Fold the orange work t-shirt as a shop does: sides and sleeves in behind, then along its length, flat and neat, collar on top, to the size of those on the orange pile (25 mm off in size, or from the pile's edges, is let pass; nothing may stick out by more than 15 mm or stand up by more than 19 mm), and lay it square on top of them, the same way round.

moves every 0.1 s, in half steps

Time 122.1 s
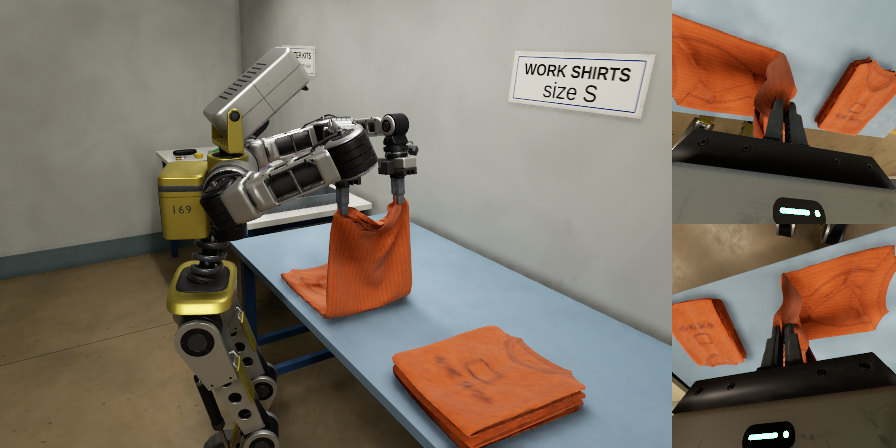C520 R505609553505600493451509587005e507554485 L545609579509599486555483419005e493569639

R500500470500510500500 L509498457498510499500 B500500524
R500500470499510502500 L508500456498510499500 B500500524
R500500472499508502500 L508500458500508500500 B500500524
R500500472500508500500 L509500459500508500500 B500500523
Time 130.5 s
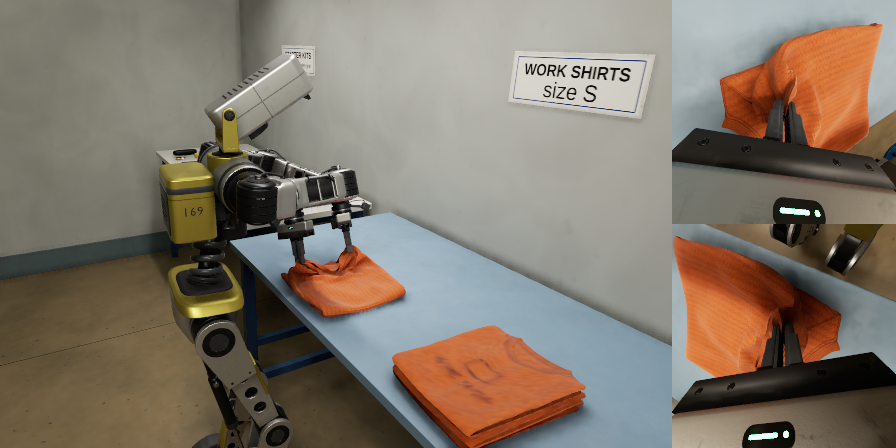C520 R474670605517594471413528540005e504592565 L514669629521591464496464407005e437604675

R499530502498494499500e493530502 L500530500
R500524500497494501500e492518504 L498526499501504498500
R500514500e498508499 L500516500
Re501504498
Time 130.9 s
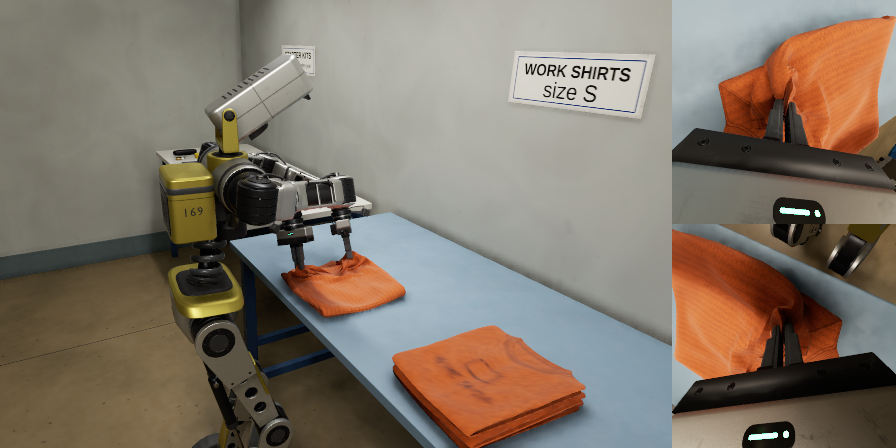C520 R474674605517594470411528537005e503597566 L514674629522591464493465407005e437606675

L500500500
hold
hold
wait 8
R499500502500500500540 L499498502498500499540
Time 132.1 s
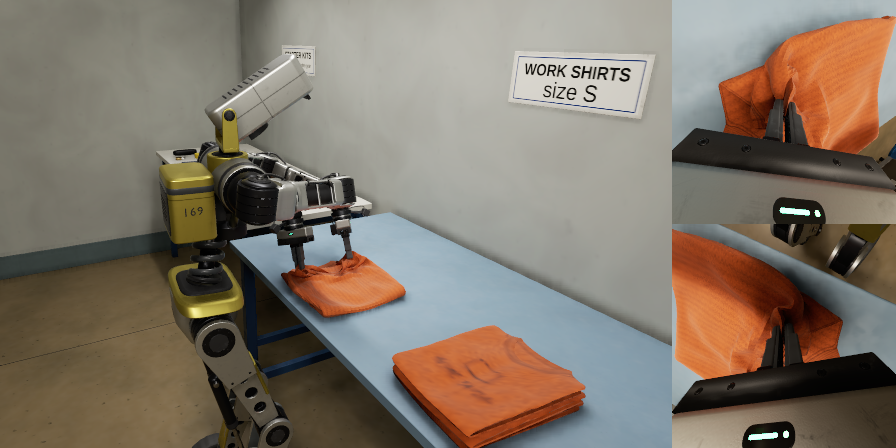C520 R474674605517594470412528537010e503597566 L514674629522591464493465407006e437606675

R499498502500500500540 L499496502498500499540
R497496503500500500525 L499496504500500500531
R499496504 L499496504
R499496504 L499496504
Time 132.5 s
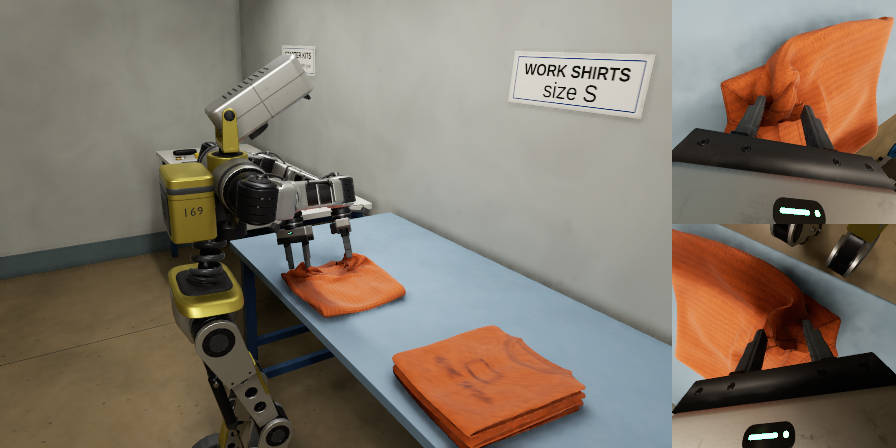C520 R473673606517594470412528537050e502597566 L514673630522591464493464407050e437606675

R499494504 L499496504
R499488502503508499500 L499490502501494503500
R500482500504514499500 L500484500502486505500
R501478496506520500500 L501478498502480507500
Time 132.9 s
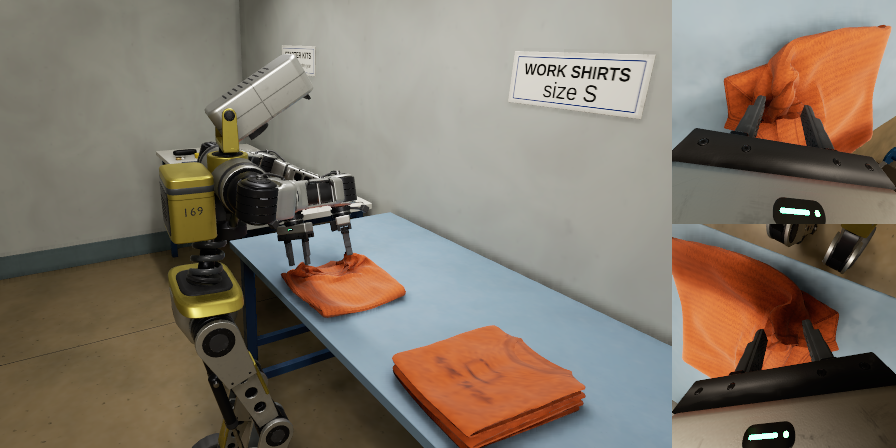C520 R473670606515595471415527544050e503596566 L514670630522592466501465406050e437605675

R501476496506524500500 L499476496504478508500
R501474496507526498500 L501474496504476508500
R502472494507526498500 L502474494503474510500
R503472491509528499500 L505474493505472510500
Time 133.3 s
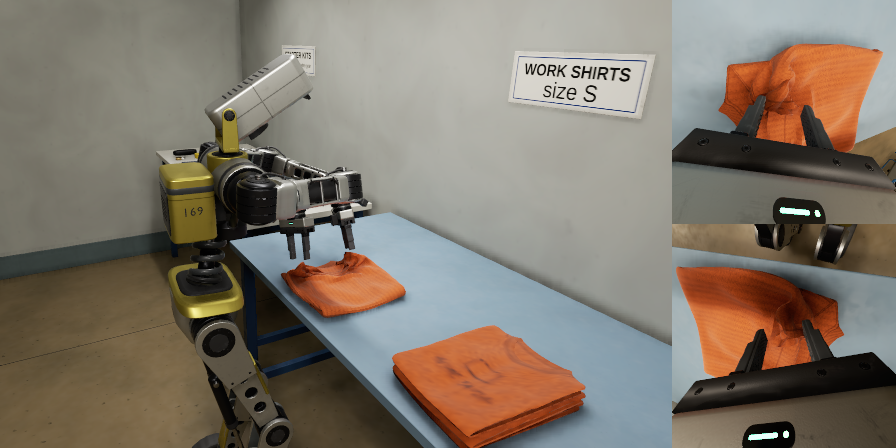C520 R474664605511596474425525562050e507593563 L514665629522594473521468407050e438602676

R507476487509532499500 L506476489505470510500
R510478484509534499500 L509478486505470510500
R511482483509534499500 L509480482504468512500
R514486479509534499500 L511484481504468512500e535482485
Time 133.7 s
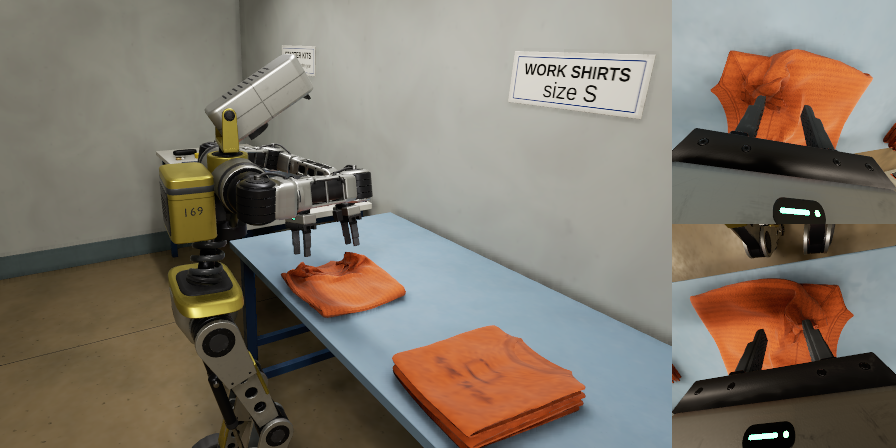C520 R476660601506598479444520580050e513590557 L516660626519596481545474414050e443599674

R515488476511534500500 L513488477504468512500
R517492470511534500500 L516492474504466512500
R520496469509534499500 L516494472504466512500
R520498469509534499500 L517498470505468510500
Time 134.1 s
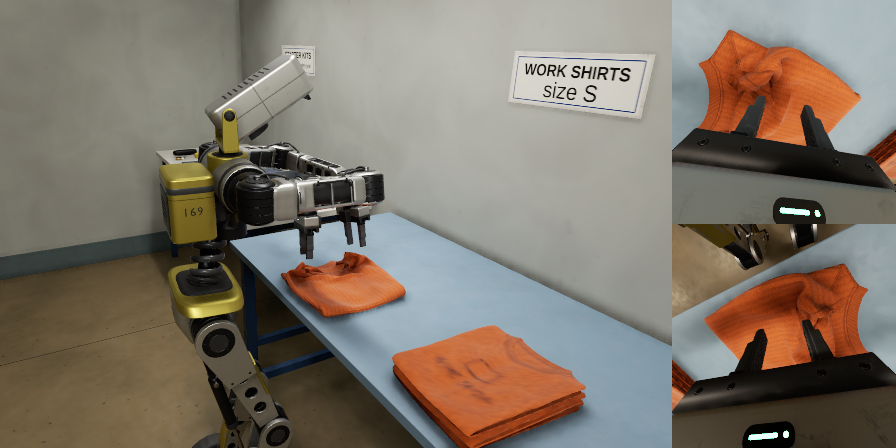C520 R480658595502599486467514593050e520589548 L519658620514598489567482428050e452596669

R520500467509534499500 L518500468505468510500
R523502466509532499500 L517502466504468512500
R523504466509532499500 L518502466504470512500
R520506467509530499500 L518504468505472510500
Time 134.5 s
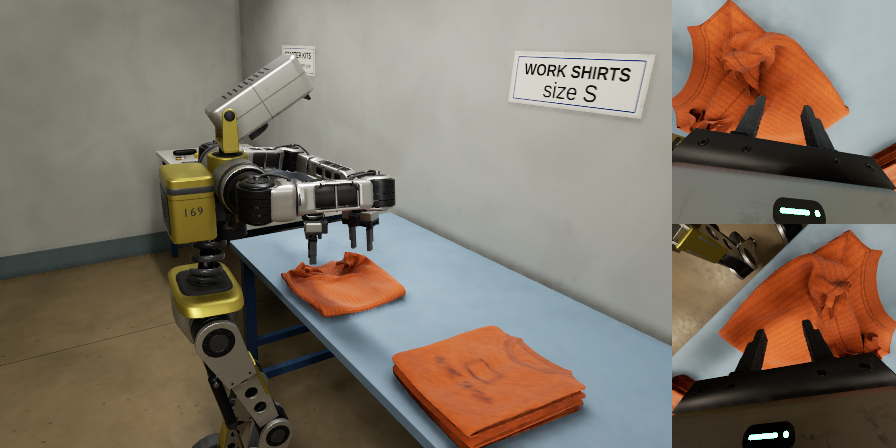C520 R484659588500600493492507599050e526588536 L523659613507600495583491445050e461596661

R520508469507528498500 L517506470506474508500
R520508469506526500500 L517506470504476508500
R516506472506524500500 L514504473504478508500
R515504476506520500500 L513504477502480507500
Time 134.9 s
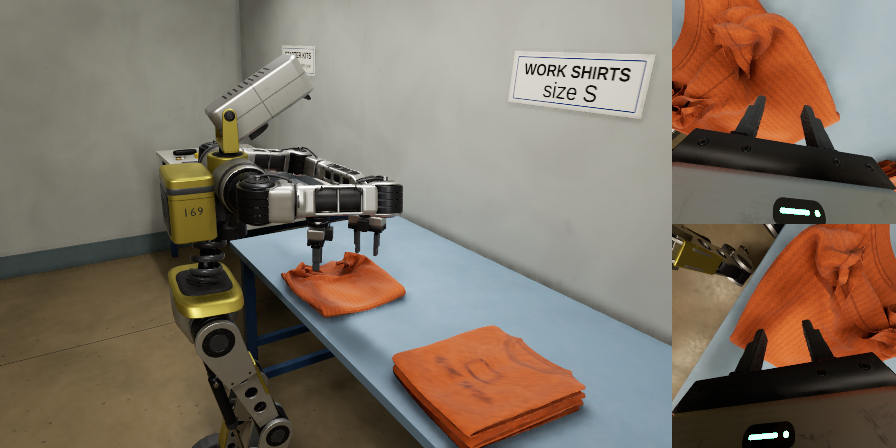C520 R488660581500600498511502599050e529589526 L527660607502600499592498461050e469597653

R511504481504516499500 L511504481502482505500
R507504487503510499500 L507502487
hold
hold
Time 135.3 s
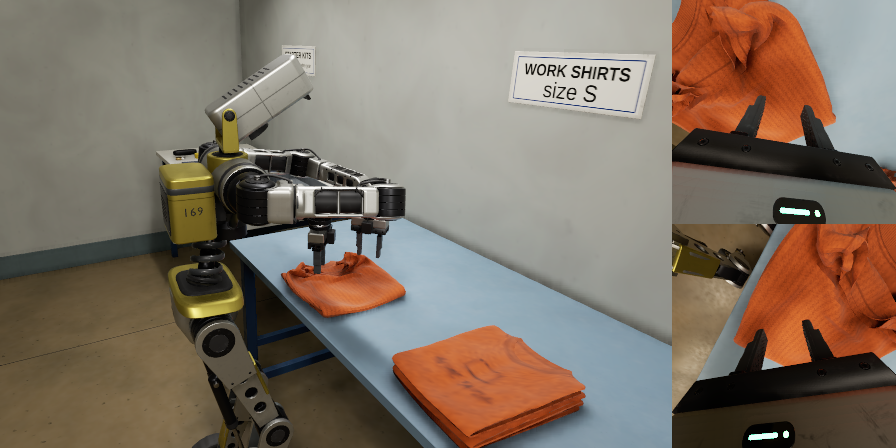C520 R489661579500600500517500599050e530589521 L528660605500600500594500467050e471597649

hold
L490498505500496500500
L481498512500490500500
L475496517500486500500e482494526
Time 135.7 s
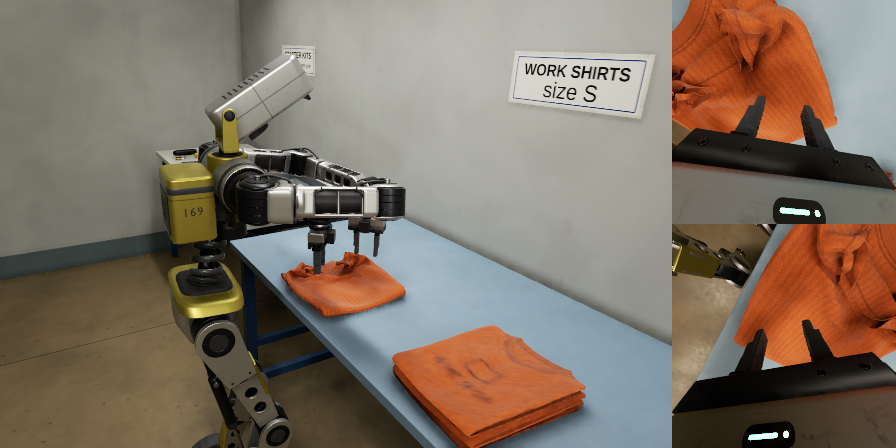C520 R490661579500600500517500599050e530589521 L525660606500600500596500471050e470597651

L471496517500486500500e482488527
L468496518500486500500e476492532
L465496521499484502500
L462496523499482502500
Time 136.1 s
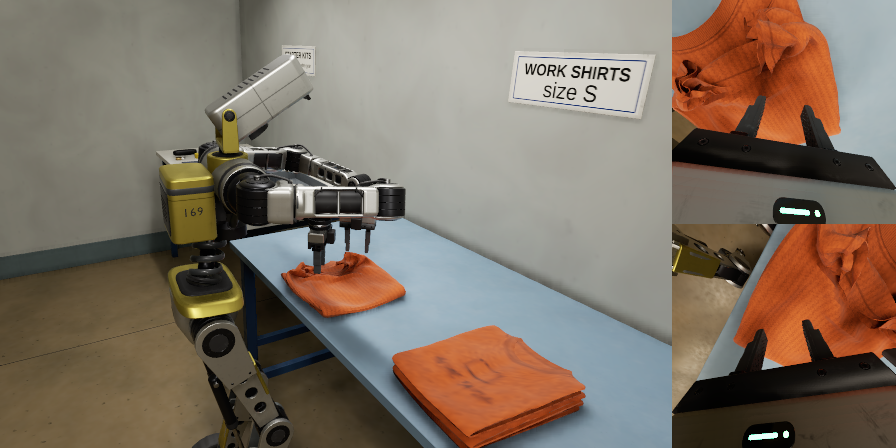C520 R490661579500600500517500599050e530590522 L518659611500600499599500483050e465596658

L458498523500482500500
L454500526500480500500
L454502528499480502500
L451504529499480502500
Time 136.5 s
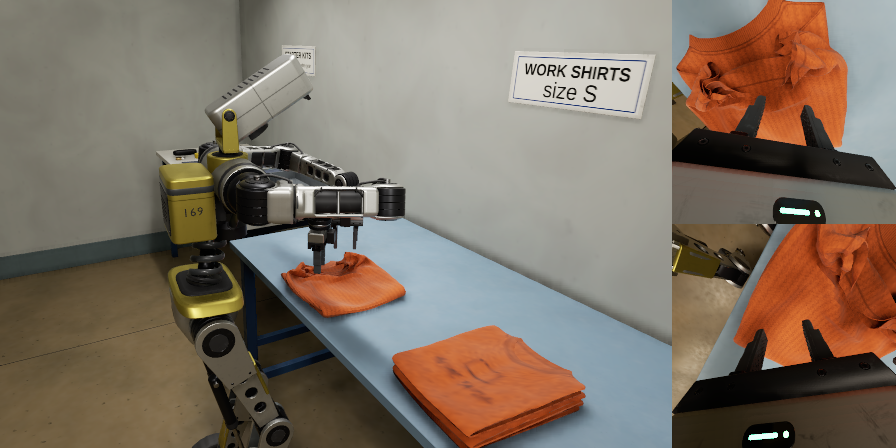C520 R490661579500600500517500599050e530590521 L508659616500600499600500498050e457596665

L449506530500478500500
L448508532500478500500
L448512532499478502500
L451518531501478503500
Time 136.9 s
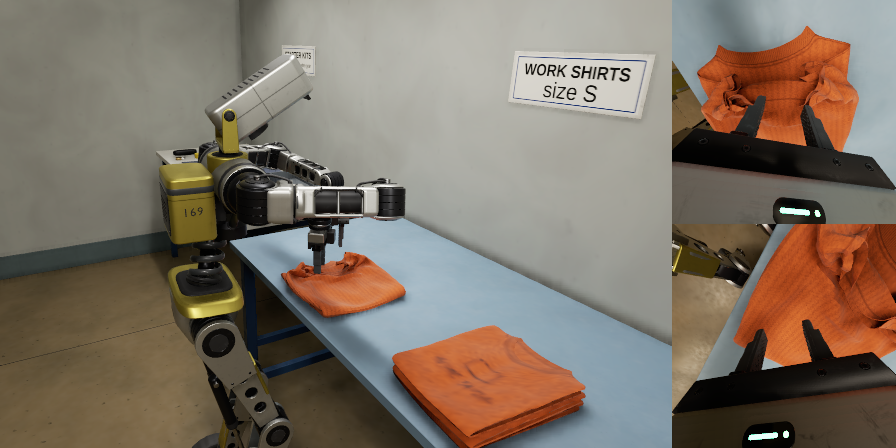C520 R490661579500600500517500599050e530590521 L496661624500600499599500515050e446597673

L454522528502480501500
L460526524500480500500
L465532519500480500500
L476536515500480500500e476508508
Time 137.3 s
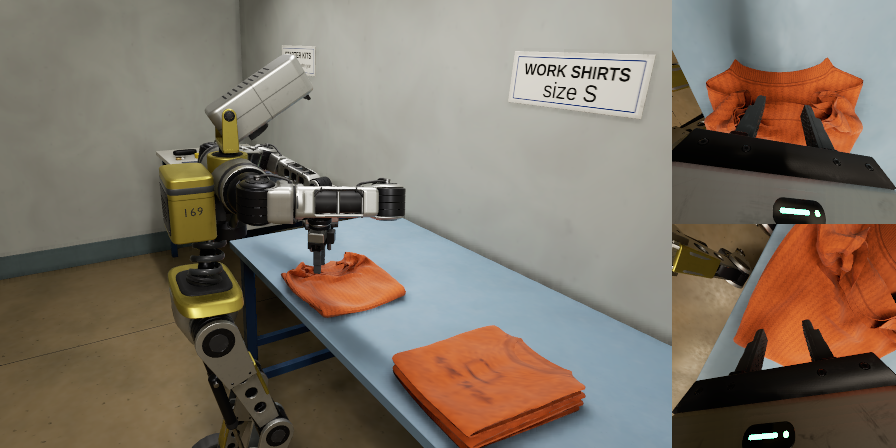C520 R489661579500600500517500599050e530590521 L488668628500600500595500530050e437599677

L484540509499480502500
L492540506500482500500
L497542503500484500500
L501542498500484500500
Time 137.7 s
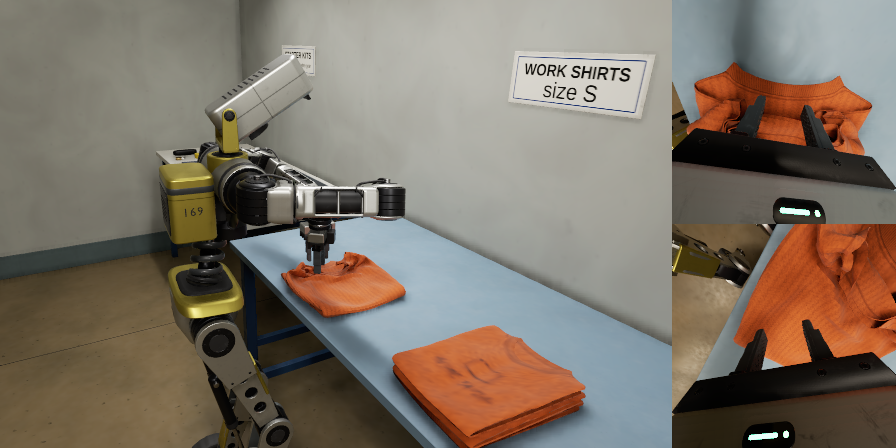C520 R490661579500600500517500599050e530589522 L487677630500600500590500543050e435603677

L503540497500486500500
L505534498500488500500
L503528497500490500500
L501518496500494500500
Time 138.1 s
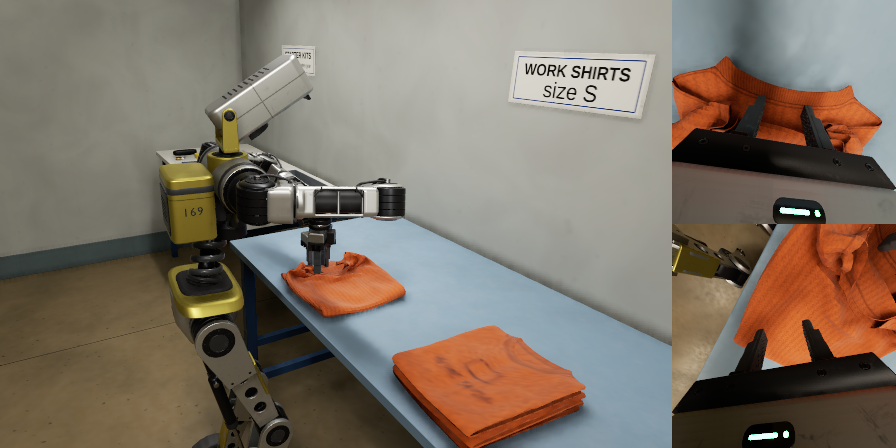C520 R490661579500600500517500599050e530589522 L487684629500600500586500550050e436607675

hold
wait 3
L500502500
L500504500
L500504500
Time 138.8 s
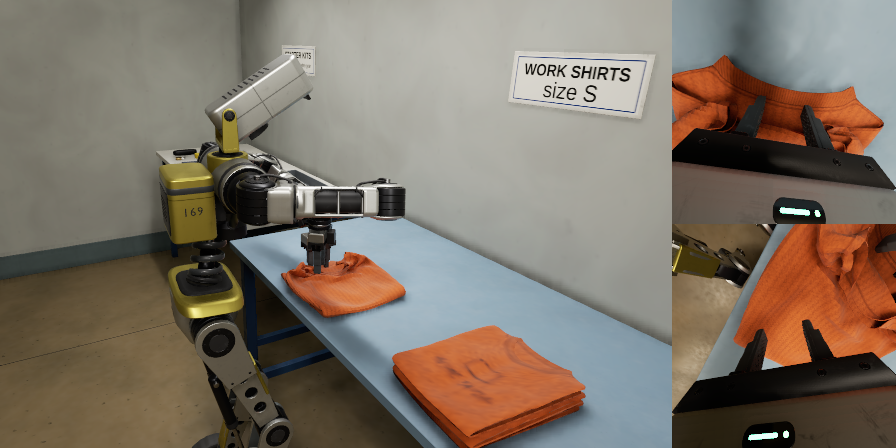C520 R490661579500600500517500599050e530589522 L487684629500600500586500551050e436607675

L500504500
L500504500
L500506500
L500506500
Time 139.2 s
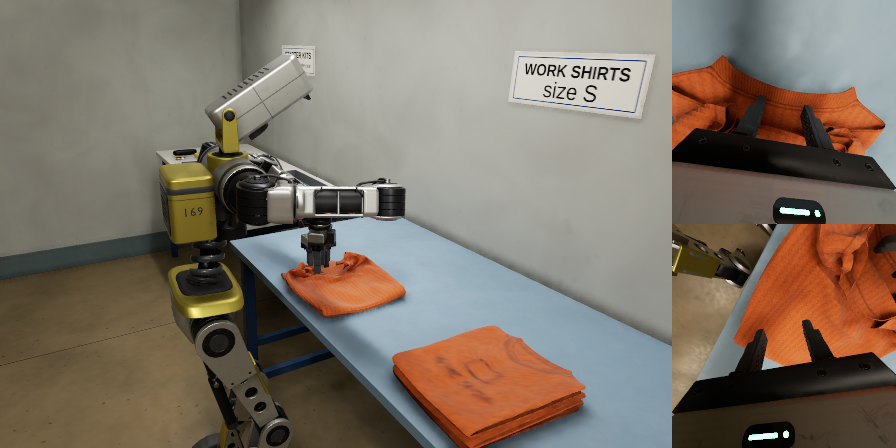C520 R490661579500600500517500599050e530589522 L487685629500600500586500551050e436608675

L496506505
L491506514
L486506522
L485506524
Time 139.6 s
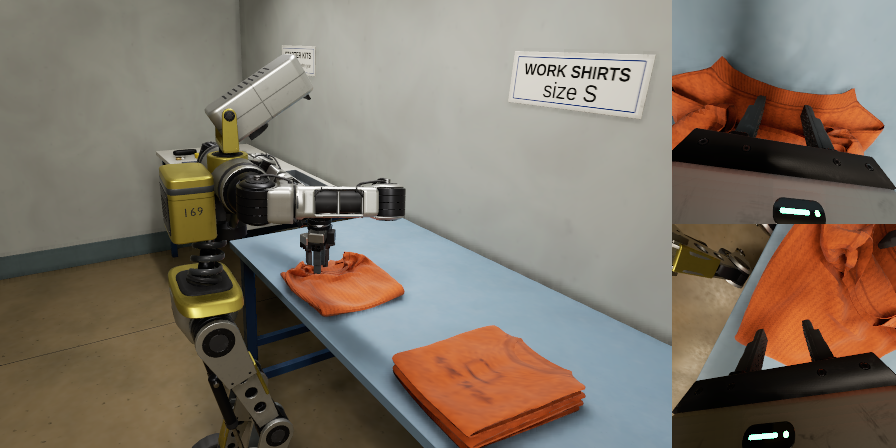C520 R490661579500600500517500599050e530589522 L486685631501600499586500550050e434607676

L485506524
L485504524
L483504524
L484506522
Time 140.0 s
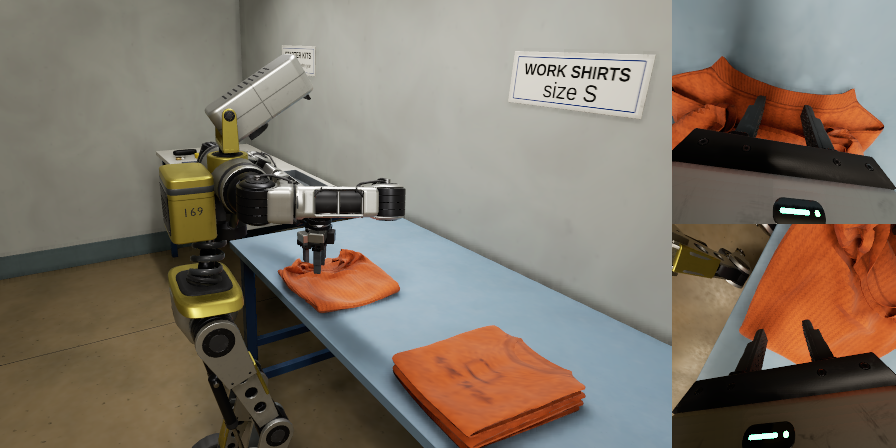C520 R489661579500600500517500599050e530590522 L483685636500600499586500550050e429606678

L486506522
L485504524
L485504524
L483504524
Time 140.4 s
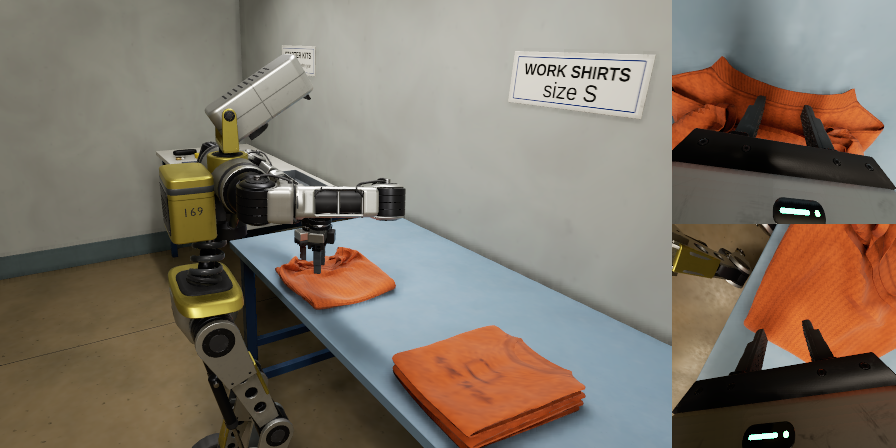C520 R490661579500600500517500599050e530590522 L481685640500600499586500551050e425605679

L483504524
L486506522
L486506522
L485504524
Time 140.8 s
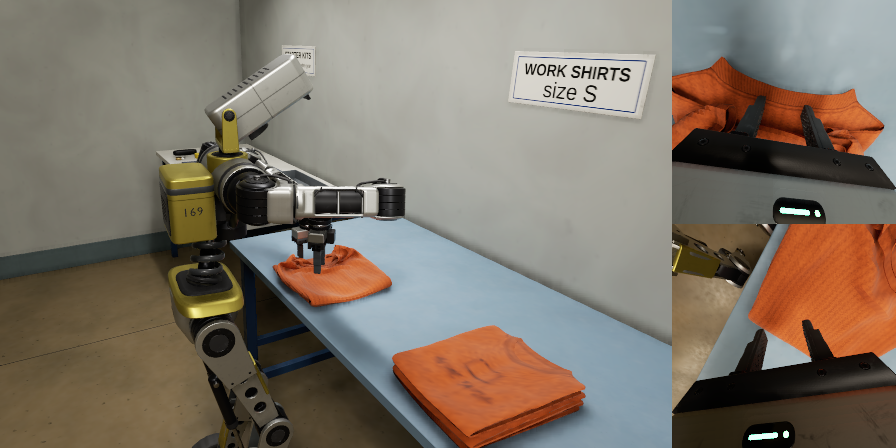C520 R490661579500600500517500599050e530589522 L478685645501600499586500550050e421604680

L484504526
L485504524
L485504524
L486504522
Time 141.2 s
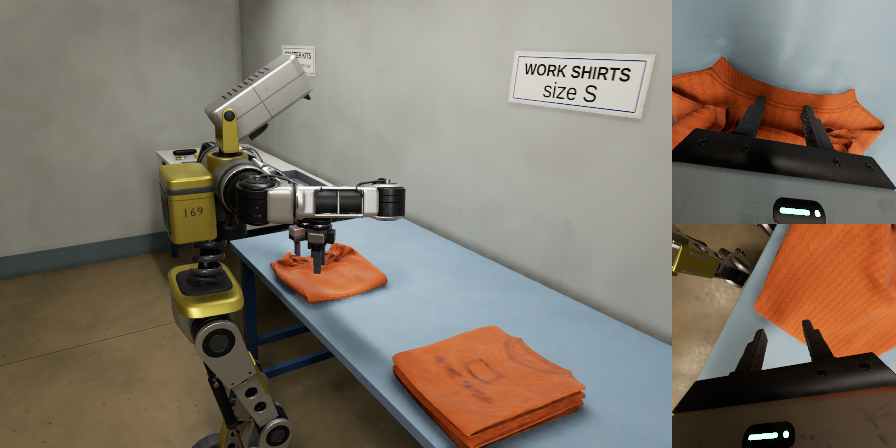C520 R490661579500600500517500599050e530589522 L475685650500600499586500550050e416602681

L485504524
L485504524
L485504524
L486504522
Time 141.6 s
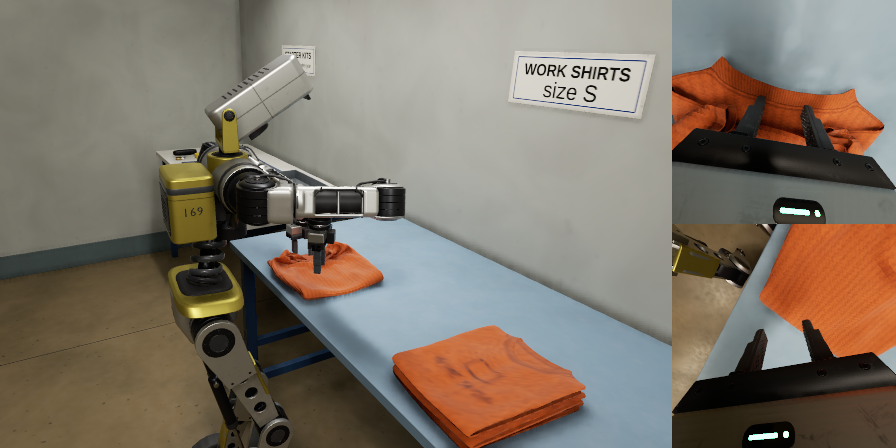C520 R490661579500600500517500599050e530589522 L472685654500600499586500550050e412601682

L489504519
L494504511
hold
hold
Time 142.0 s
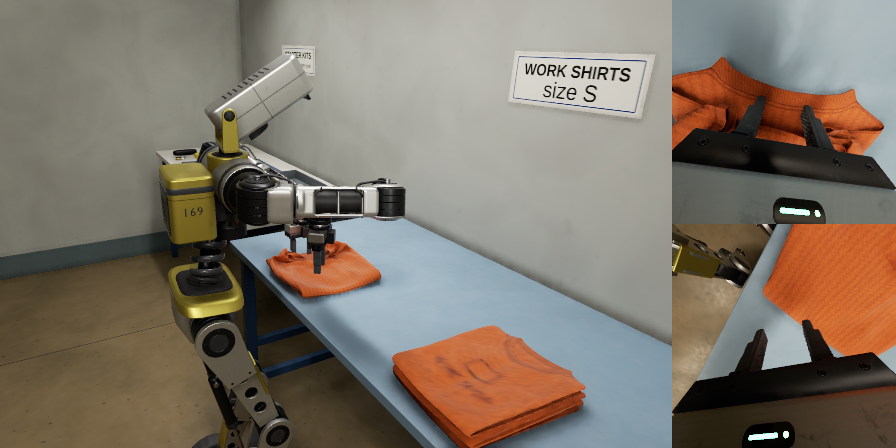C520 R490661579500600500517500599050e530589522 L471685656500600499586500550050e410601682

L500498500500502500530
L499492502500508500500
L497482503502514501500
L497472503502518501500
